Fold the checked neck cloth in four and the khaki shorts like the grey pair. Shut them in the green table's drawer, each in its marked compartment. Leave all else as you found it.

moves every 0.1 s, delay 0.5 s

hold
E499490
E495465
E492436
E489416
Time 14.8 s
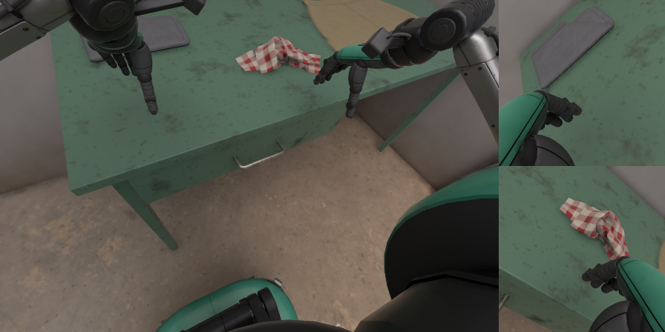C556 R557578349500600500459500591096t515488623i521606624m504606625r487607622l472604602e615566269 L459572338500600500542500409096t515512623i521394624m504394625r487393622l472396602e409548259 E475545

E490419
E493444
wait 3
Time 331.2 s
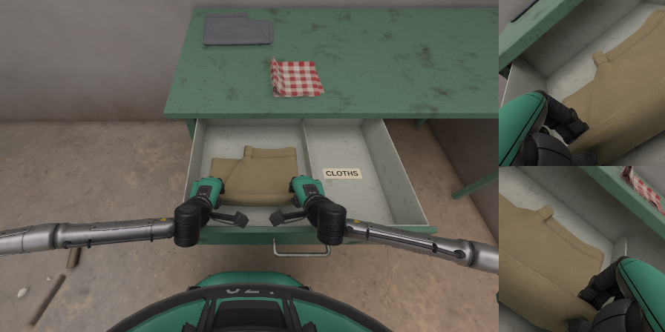C558 R533651315495599515495484599004t514539623i519558626m503558626r488551622l472552609e611576252 L478651315505599516494516401004t517461624i523442626m505443626r487449622l473448610e397576263 E500552

Rt501501498i501500499m501504499r500511500l499510501 L499497501497500500500t499499498i498500498m499496499r500489500l499490500
Rt500487501i500510500m501511500r500514500l500517501 L499499501t498513501i499490500m499488500r500486500l498483500
R501500499499500500500t500484501i500511500m500512500r500516500l500513500 Lt498516501i499488500m500488500r500485500l500487500
R500500499t500484501i500511500m500509500r500508499 Lt498516501i500489500m500491500r500491500l501492500
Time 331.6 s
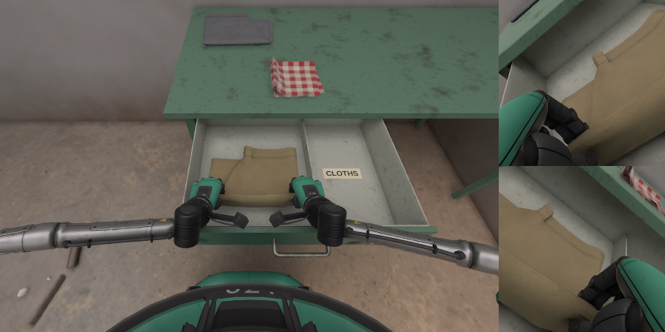C558 R533651315495599515495484599004t514539623i519558626m503558626r488551622l472552609e611576252 L478651315505599516494516401004t517461624i523442626m505443626r487449622l473448610e397576264 E500552

Rt500493501i500504500m500503500r500505499l501505499 Lt499507500i500496500m500497500r500494500l501494500
Rt500499500r500502500 Lt500501500
Li500501500
Ri500499500
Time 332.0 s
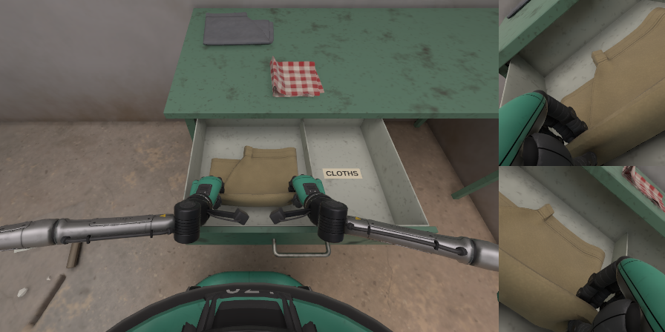C558 R533650315495599513495487599012t515536623i521562625m504563625r488561622l471562610e611576252 L478650315504599512495512401011t517464623i521438625m504438625r487440622l471438610e397575264 E500552

hold
hold
hold
hold
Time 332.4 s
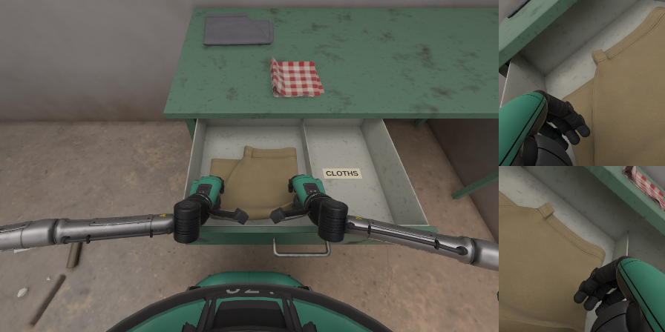C558 R534651315495599512495488599034t515522625i521571626m504571626r488570621l472572609e611575252 L478651315504599512495512401034t515478624i521429625m504429625r487430622l472428610e397575264 E500552

R500500501498500499500 L501500501497500500500
R501500502495500499500 L502501501495500501500
R501501503491500499500 L503501503491501501500
R501502503488500500500 L504502503488501501500
R501503503486500499500 L505502503486501501500
R501503503485500499500 L504503502485500501500
R500504502484499499500 L502504501484500501500
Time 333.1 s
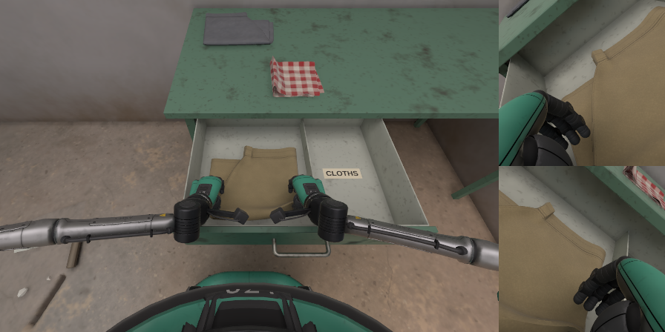C558 R534651315496599511495489599032t515523624i521570626m504571626r487571622l473573609e611576253 L478651315504599511495511401033t515477624i521429625m504429625r487429622l472427610e397575265 E500552

R500505500483499499500 L501505499483501501500e507494513
R500505498484499499500 L500505498484501501500e507494512
R500504496485500500500 L500504496485501500500e506496510
R500503492488500500500 L500503492488500500500
